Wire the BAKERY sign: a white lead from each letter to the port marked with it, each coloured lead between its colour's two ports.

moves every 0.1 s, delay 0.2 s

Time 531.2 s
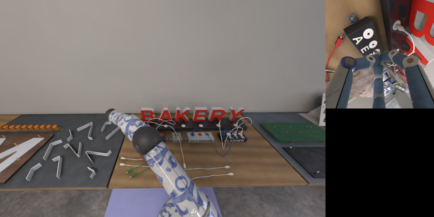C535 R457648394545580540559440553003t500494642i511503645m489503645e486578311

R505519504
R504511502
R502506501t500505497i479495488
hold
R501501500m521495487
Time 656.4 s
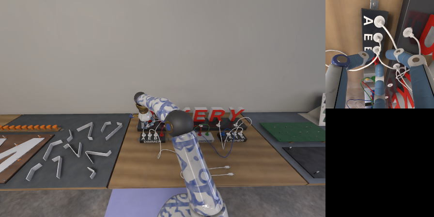C535 R472639395506599515539483590025t500480647i518510647m482510647e513565318

R500501500
hold
hold
hold
B500498500
B501492500
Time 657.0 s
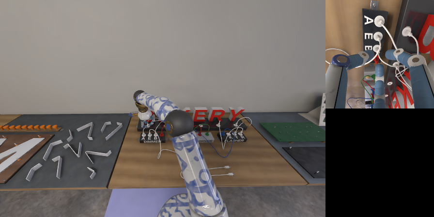C535 R471638394507599515539484590025t500480647i518510647m482510647e512565318

B501483500
B502473500
B503465500
B504457500
B504451500
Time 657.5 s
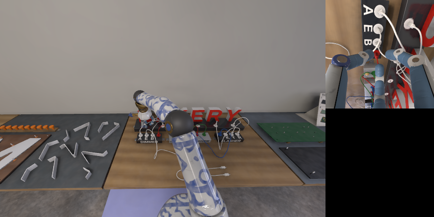C535 R472638395507599515539483590025t500480647i518510647m482510647e513565318

B504444501
B505439501
B505436500
B505433500
B505432500
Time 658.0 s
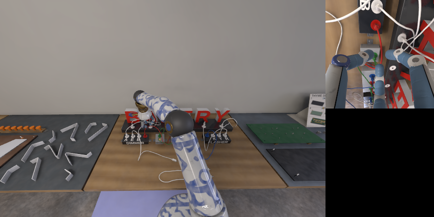C535 R472638395507599515539484590025t500480647i518510647m482510647e509565318

B506431500
B506433500
B505435500
B504440500
B504444500
